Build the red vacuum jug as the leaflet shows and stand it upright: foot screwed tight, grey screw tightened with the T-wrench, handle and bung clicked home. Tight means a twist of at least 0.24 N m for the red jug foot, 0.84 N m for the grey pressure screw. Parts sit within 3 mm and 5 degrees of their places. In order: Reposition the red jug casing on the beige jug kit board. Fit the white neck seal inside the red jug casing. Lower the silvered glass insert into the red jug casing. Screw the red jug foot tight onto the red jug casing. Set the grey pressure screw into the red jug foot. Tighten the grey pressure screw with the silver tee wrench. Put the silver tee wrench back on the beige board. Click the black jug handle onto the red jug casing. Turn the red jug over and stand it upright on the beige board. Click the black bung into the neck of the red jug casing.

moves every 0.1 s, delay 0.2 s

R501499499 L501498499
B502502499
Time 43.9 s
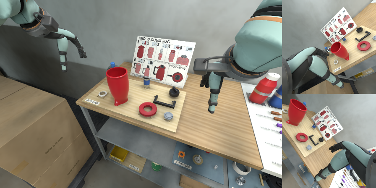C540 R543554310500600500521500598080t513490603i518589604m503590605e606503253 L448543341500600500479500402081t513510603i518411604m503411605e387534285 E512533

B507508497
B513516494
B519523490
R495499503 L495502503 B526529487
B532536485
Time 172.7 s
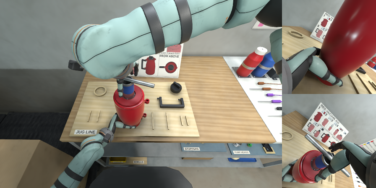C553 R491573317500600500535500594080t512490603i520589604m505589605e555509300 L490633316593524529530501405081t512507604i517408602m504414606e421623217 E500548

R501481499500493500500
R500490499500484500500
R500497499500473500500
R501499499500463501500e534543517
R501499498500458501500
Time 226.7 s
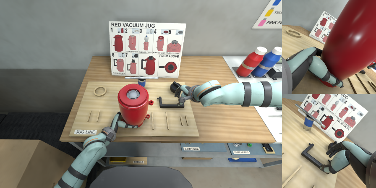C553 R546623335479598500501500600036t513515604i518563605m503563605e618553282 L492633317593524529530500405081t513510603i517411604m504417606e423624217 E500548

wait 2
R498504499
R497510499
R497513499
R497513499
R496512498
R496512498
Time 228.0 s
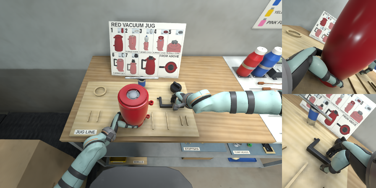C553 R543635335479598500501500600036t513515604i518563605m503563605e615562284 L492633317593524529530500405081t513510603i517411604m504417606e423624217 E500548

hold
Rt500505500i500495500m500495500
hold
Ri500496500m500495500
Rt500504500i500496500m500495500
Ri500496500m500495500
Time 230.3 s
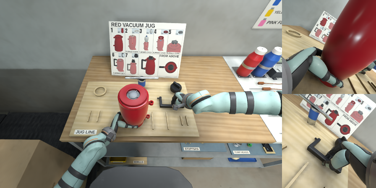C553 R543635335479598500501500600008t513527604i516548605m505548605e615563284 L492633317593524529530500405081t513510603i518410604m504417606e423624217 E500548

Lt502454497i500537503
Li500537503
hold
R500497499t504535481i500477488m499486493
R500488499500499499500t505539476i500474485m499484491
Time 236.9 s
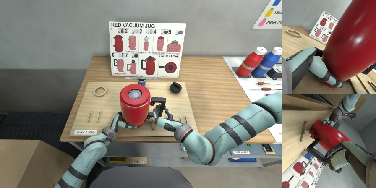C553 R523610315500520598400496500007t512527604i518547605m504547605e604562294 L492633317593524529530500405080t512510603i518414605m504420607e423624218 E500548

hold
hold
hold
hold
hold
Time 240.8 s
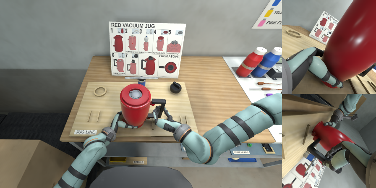C553 R523613315499522597400495500007t512527604i518547605m503547605e604563293 L492633317593524529530500405081t512510603i519414605m504420607e423624218 E500548

hold
hold
R499502499
R498504498500500499500
R497507498e494505503
R496508499
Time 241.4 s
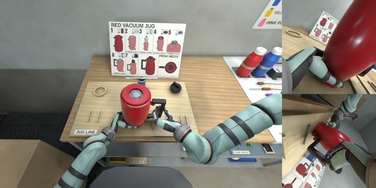C553 R523614315500522598400496500007t512526604i518546605m503546604e604564294 L492633317593524529530501405081t512510603i518414605m504420607e423624218 E500548

R496507499t507542474i498475485m502486493
hold
hold
hold
R497500499 Lt506453497
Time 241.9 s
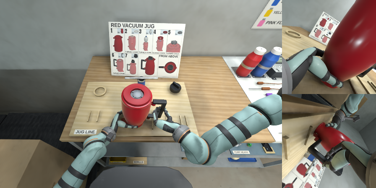C553 R522615316500521598400496501007t510524604i517544604m502544604e603564294 L492632317593524529530501405081t512510603i519414605m504420607e422624218 E500548

R499497499
R499497500
hold
hold
hold
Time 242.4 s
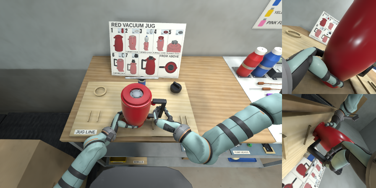C553 R523614315500522597400496501007t511525604i518545604m502545604e604563294 L492633317593524529530501404080t514510603i519414605m504420607e423624218 E500548

R499498498
R499497498
R500496498
R500496498
hold
hold
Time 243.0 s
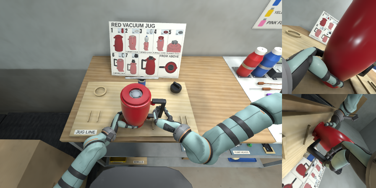C553 R523614315500523597400496500007t511525604i518545604m502545605e604563294 L492633316593524529529500404080t514510603i518414605m504421607e423624218 E500548

L499498499
hold
hold
Rt507542475i498475484m502485491
hold
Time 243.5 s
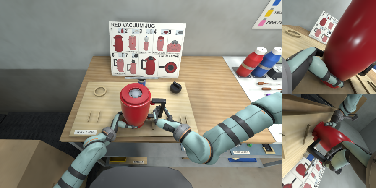C553 R522613315500523597400496500007t511525604i518545604m502546605e604563294 L492633316593524528529500404080t514510603i518415605m504421607e423624218 E500548

hold
R500499498
R500500498t504534484i499481489m501488493
Rt501512497i499493497m500496498
Rt500499500i500501500m501500500
Rm502501500
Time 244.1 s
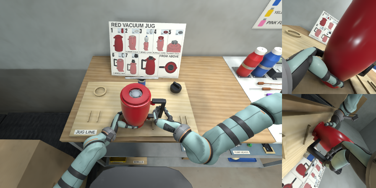C553 R522614315500523597400496500008t511525604i517546605m502546605e604563294 L492633316593524528529500404080t514511603i518415605m504421607e423624218 E500548

R500499499t500499500i501501500m500502500
Rt500499500i500502500m500502500
Rt501496499i500506500m500507500 Lt502452497m499520498
Rt501492499i500512500m500512500
Rt501492500i500514500m500513500
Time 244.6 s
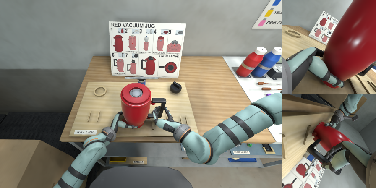C553 R523614315499522597400496500014t511522605i517549605m503549605e604563294 L492633317593524529529500404080t515510603i518415606m504421607e423624218 E500548

Rt501495500m500509500
Rt500499500
Rm500502500
hold
Lt501452497
hold
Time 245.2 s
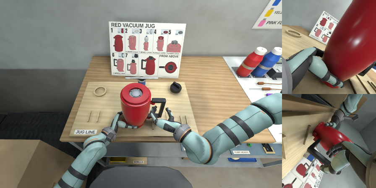C553 R523614315500522597400496500036t512515604i517563605m503563605e604563294 L492633317593524529530500404080t514511603i517415606m503421607e423624218 E500548

hold
R500498490
R501497481
R505498480e503507496
R510500484
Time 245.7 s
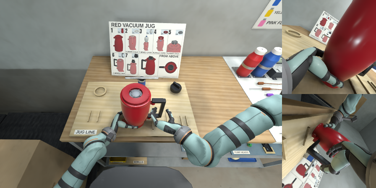C553 R523614312499523597400496500036t512515604i517563605m503564605e604564293 L492633316593524529530500404080t513510603i518415606m503421607e423624218 E500548

R522502492
R533502502
R536500515
R534496526500501501500
R527485529499505504500
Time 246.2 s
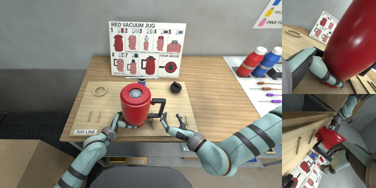C553 R536614310499522597400496500036t512515604i517564605m503564605e614557286 L492632317593524529530500404080t512510603i518415606m503421607e423624218 E500548

R519473527498509506500
R510466523497512509500
R503464521496514511500
R499467522496514511500
R497471523496514511500
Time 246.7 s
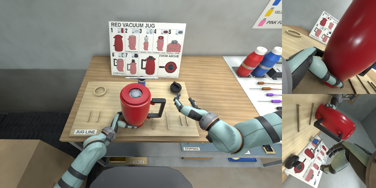C553 R546603324511527596402485515036t512515604i517564605m503564605e621546279 L492632317593524529530500405080t512510603i518415606m503421607e423624218 E500548

R496476520497515511500
R496481514497515511500e490502513
R497485509496514511500
R497488506496514511500
R499490504497514511500
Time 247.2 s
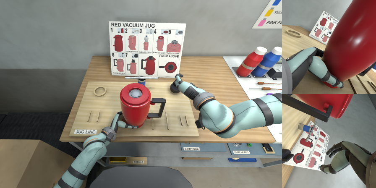C553 R546590334529539587416467543036t512515604i517564605m503564605e618544282 L492633317593524529530500405080t512510603i518415606m503421607e423624218 E500548

R500491502497515511500
R502492500496515511500
R503494500496514511500e492510507
R502495503496514511500
R502495507496514511500
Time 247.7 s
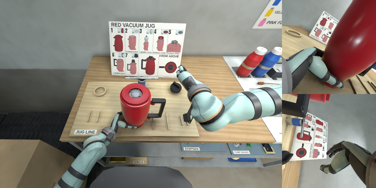C553 R547586336542555572442455568036t512515604i517564605m503564605e613550288 L492633316593524529530500405080t512510603i518415606m503421607e423624218 E500548

R502496510497515511500
R501497512497515511500
R500498513496514511500
R500498513496514511500e489509508
R501499513496514511500e488507508
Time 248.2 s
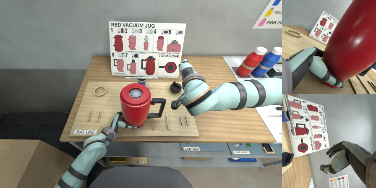C553 R548586341546568557471451582036t512515604i517564605m503564605e609556291 L492633316593524529530500405080t512510603i518415606m503421607e423624217 E500548

R501500513496514511500e489503508
R502502512497514511500e489503507
R501503512497514511500e490506506
R501505512496514511500e489507506
R502507511496514511500
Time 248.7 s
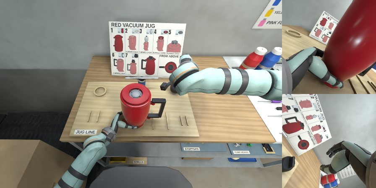C553 R549587348543582538505456589036t512515604i517564605m503564605e603560295 L492633316593524529530500405080t512510603i517415606m503421607e423624217 E500548

R502508511496514511500
R502509511496514511500
R502511510497514511500
R502514509497514511500
R502516509496514511500
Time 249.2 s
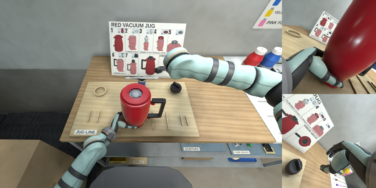C553 R550593355532593520538468587036t512515604i517564605m503564605e597564298 L492633316593524529530500405080t512510603i518415606m503421607e423624217 E500548

R502518509496514512500
R502520509497514511500
R502522508497513511500
R502523507497513511500
R502522505497512509500
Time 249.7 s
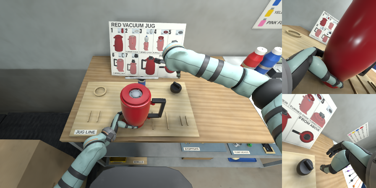C553 R550605360514599507566485574036t512515604i517564605m503564605e592568299 L492633316593524529530500405080t512510603i518415606m503421607e423624217 E500548

R501518504498509507500 Lt504453497i499528502m500521497
R501513503499506506500e495511498
R500507500499503503500
hold
hold
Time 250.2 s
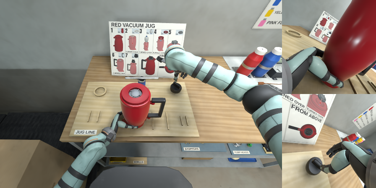C553 R551616363500600500579500561036t512515604i517564605m503564605e588574299 L492633316593524529530500405080t513510603i517414605m503421607e423624217 E500548

hold
Lt501476503i500514503m500510500
Lt501500500i500499500m500500501
Lt500501500m500499500
Li500498500m500499500
Lt501500500i500498499m500499499
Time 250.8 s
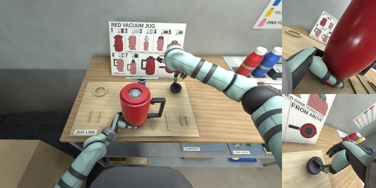C553 R551616362500600500579500561036t512515604i517564605m503564605e588575299 L492633316593524529530500405081t513512603i516413605m504419607e423624217 E500548

Lt502500500i500497499m500498500
Lt502505497i501490494m500490497
Lt501509494i501483488m500484493
Lt500511492i501486491m500484492
Lt499505496i501494496
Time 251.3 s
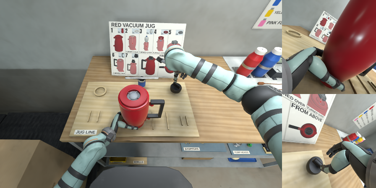C553 R551616362500600500579500561036t512515604i517564605m503564605e588575299 L492633316593524529530500405081t513518600i517407602m503412605e423624217 E500548

Lt499500499i500501501m500495497
Lt500498501
hold
hold
hold
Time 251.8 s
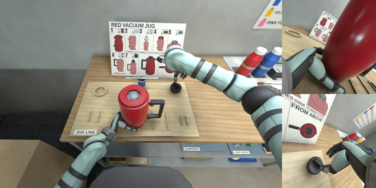C553 R551616362500600500579500561036t512515604i517564605m503564605e588575299 L492633316593524529530500405081t513523596i517399596m503399598e423624217 E500548

L503499498
L505498497
L506498496
L506499496
hold
hold
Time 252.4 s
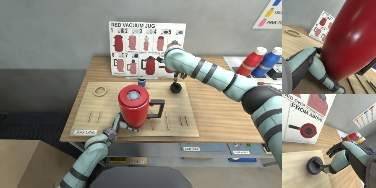C553 R551616362500600500579500561036t512515604i517564605m503564605e588575299 L494633316593524529530500405081t513523596i517399596m503399598e425624216 E500548

Lt500498502i500501502m500503502
L500498499t500495503i500504503m500505503
Li500506504m500505503
Lt500496502i500506503m500505503
Li501501501m500504503
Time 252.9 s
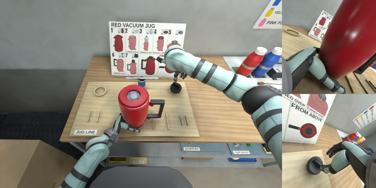C553 R551616362500600500579500561036t512515604i517564605m503564605e588575299 L495633315593524529530500405081t513521597i517400598m503401600e426624216 E500548

Lm500504503
Lt500499501m500505503
Lt500498501i500501500m500506501
Lt500497502m500506501
Lt500497502m500505500
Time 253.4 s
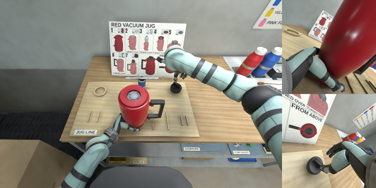C553 R551616362500600500579500561036t512515604i517564605m503564605e588575298 L495633315593524529530500405081t513516600i518402599m503409605e426624216 E500548

Lt500497502m500501500
Lt500495502
Lt500498501m500502501
Lt501479504i500513504m500510501
Lt502458501i499527506m500518500
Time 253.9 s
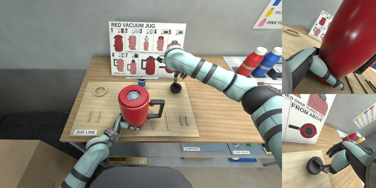C553 R551616362500600500579500561036t512515604i517564605m503564605e588575298 L495633315593524529530500405081t512513602i518402599m504411605e426624216 E500548

Lt503443494i499535504m500525499
Li500532503m500526499
Lt503450493
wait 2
L500495499501500498500
L500492499501500495500
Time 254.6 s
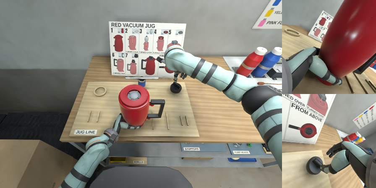C553 R551616362500600500579500561036t512515604i517564605m503564605e588575299 L495633315593524529530500405081t512504604i517410601m504413605e426624216 E500548

L500487499502500493500
R500498499 L500483499503500491500
L500480499504500489500
L500479499504500488500
L500479499505500489500
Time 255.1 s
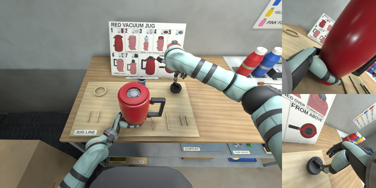C553 R551616362500600500579500561036t512515604i517564605m503564605e588575298 L495628315595514530530500405081t511504604i517409601m503412605e424624216 E500548

L500480499507499491500
L500480499508498493500
L501480499510497496500
L501481499512496500500
L501483499513496502500
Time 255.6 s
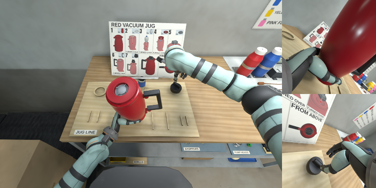C553 R551616362500600500579500561036t512515604i517564605m503564605e588575298 L495617315595493531532505405081t511504604i517409601m503412605e422623218 E500548

L500484499514495504500t506451493m500528498
L500484499516494505500
L500484499516494506500
L500484499515494506500
L500485499515494507500
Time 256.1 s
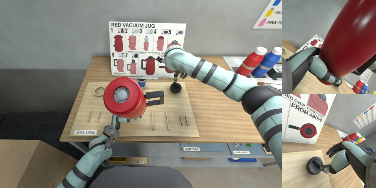C553 R551616363500600500579500561036t512515604i517564605m503564605e588575298 L495608315592488537539531413081t512504604i517409601m503412605e424624220 E500548

L500487499515494508500
L500488499515495509500
L500488499515495509500
L499488499515495508500
L499488499515495508500
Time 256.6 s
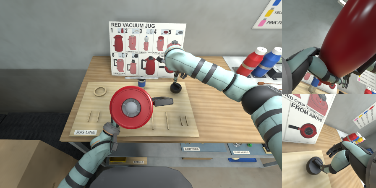C553 R551616363500600500579500561036t512515604i517564605m503564605e588575298 L495601316589490544541561432081t512504604i517409601m503412605e424624222 E500548

L500489499515496508500
L500490499515496508500
L500491499516496508500
L500491499516496508500
L500491499515496508500
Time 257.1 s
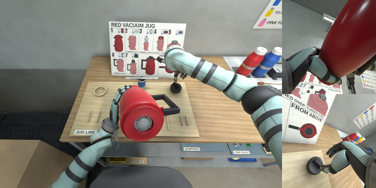C553 R551616362500600500579500561036t512515604i517564605m503564605e588575298 L495596316586490549534584458081t512504604i517409601m504412605e423624227 E500548

L500492499514497508500
L500493499515497508500
L499495499515497508500
L499496500515498508500
L500496500515498508500
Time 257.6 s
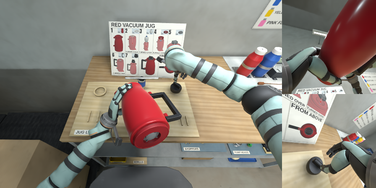C553 R551616362500600500579500561036t512515604i517564605m503564605e588575298 L495592316584488552519598493081t512504604i518409601m504412605e419623236 E500548

L500496499515498508500t506452494m499529499
L500496499515498507500
L500497499516498507500e498497512
L500496500516498507500
L500496500515499506500
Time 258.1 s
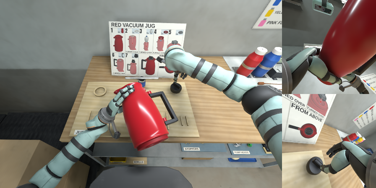C553 R551616362500600500579500561036t512515604i517564605m503564605e588575298 L495591316584485552504598521081t513504604i518409601m504412606e415621242 E500548

L500497499515499506500
L500496499516499506500
L500496499516499507500
L500496499516499507500
L500496499516499506500
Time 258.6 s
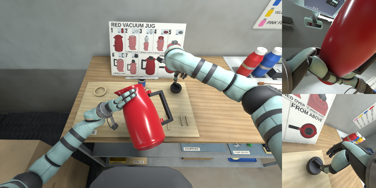C553 R551616362500600500579500561036t512515604i517564605m503564605e588575298 L495590316585480548491585551081t514504604i518409601m504412606e413618250 E500548

L500496499516499506500
L500495500516499507500
L500495500515499507500
L500496499516499506500
L500496499516500506500
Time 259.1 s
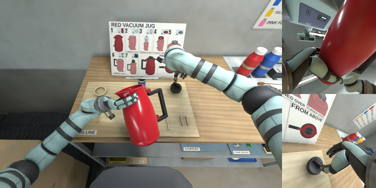C553 R551616362500600500579500561036t512515604i517564605m503564605e588575298 L495589316587477543479562576081t515504604i517409601m504413606e409614258 E500548

L500495499516500507500t500452493
L500495499516499507500
L500495499516500506500
L500496499515500506500
L500497499514500505500t500450494m499525498
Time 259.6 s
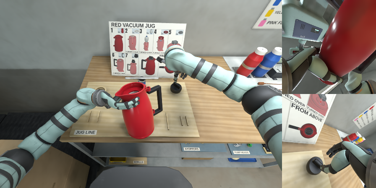C553 R551616362500600500579500561036t512515604i517564605m503564605e588575298 L495588316590476537472532591080t516504604i517409601m504413606e405608264 E500548

L500497498512500504500
L501497499510500503500
L501498499507500502500t499449494i501527503
L500498499505500502500
hold
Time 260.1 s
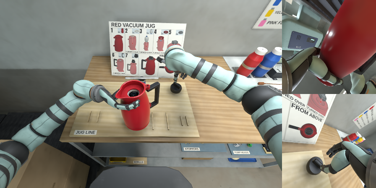C553 R551616362500600500579500561036t512515604i517564605m503564605e588575298 L495587316592476530470505595080t515506604i517412602m504415606e402603269 E500548

hold
hold
hold
Lt498451494i501530503m500527498
L501498498
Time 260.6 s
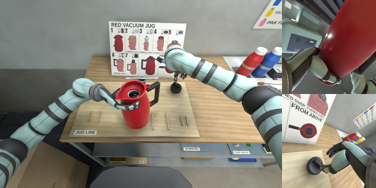C553 R551616362500600500579500561036t512515604i517564605m503564605e588575298 L495587316593476529470500595081t514505604i518410602m504414606e402602269 E500548

hold
hold
hold
L500504498501500501500
L500510498502500502500
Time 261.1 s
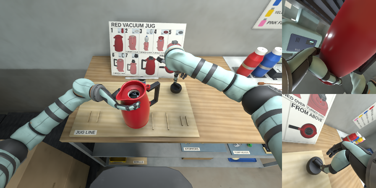C553 R551616362500600500579500561036t512515604i517564605m503564605e588575298 L495587316593476529470500595080t513504604i519410602m505413606e402602269 E500548

L500512499501500502500
L500510499501500502500
L501507499
L501504499
L501503498
